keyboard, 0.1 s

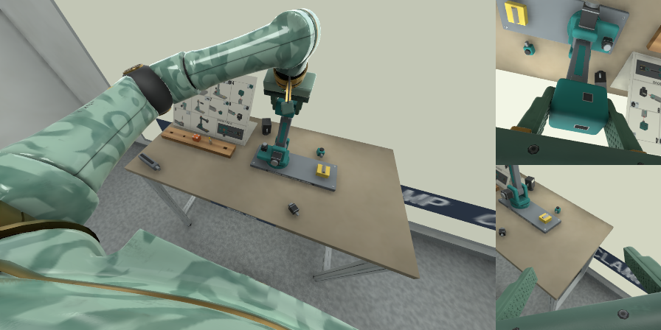R 524 227 -25, -10 50 86, 87 -38 32, 110. L 113 279 432, 17 90 41, -93 1 37, 57. Base. Head 21 52. Camera 580, 0 79 61, 100 0 0

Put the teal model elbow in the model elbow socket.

L> d3 f1 w8 x6
